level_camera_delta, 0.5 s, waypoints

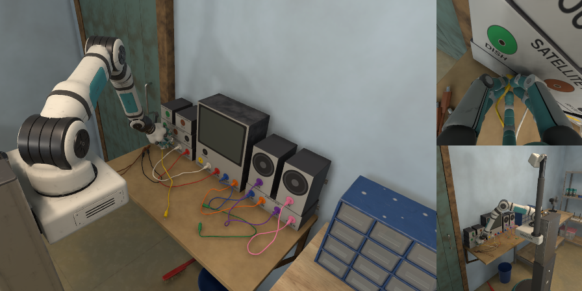R -205 798 1223, 44 75 49, 55 21 -81, 17, tips 0 -16 147, 14 -4 146, 9 13 147, -10 14 147, -16 -6 147. Base. Camera 853, 4 55 83, 100 -7 0

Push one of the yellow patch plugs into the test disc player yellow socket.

R500497499510500490498i502499501m500500500r497480492l510519491 B500500500
